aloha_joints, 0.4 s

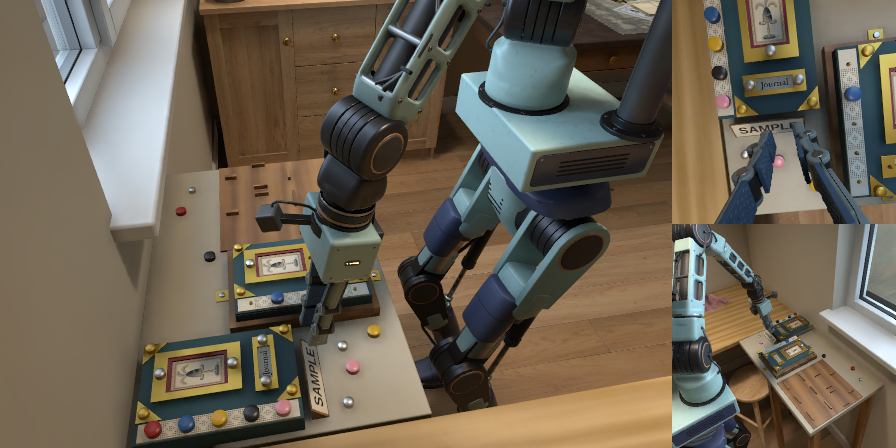R joints -56 40 -20 110 13 24 22, 447 296 90, 21 0 -98, 12 -99 2, 24. Torso joints 407. Base. Camera 509 729 632, -16 -75 -65, -98 21 0
[-0.970, 0.690, -0.352, 1.913, 0.222, 0.418, 0.390, 0.17, 0.407, 0.000, 0.000, 0.000]

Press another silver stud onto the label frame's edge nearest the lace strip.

[-0.918, 0.831, -0.223, 1.656, 0.251, 0.678, 0.341, 0.17, 0.407, 0.000, 0.000, 0.000]
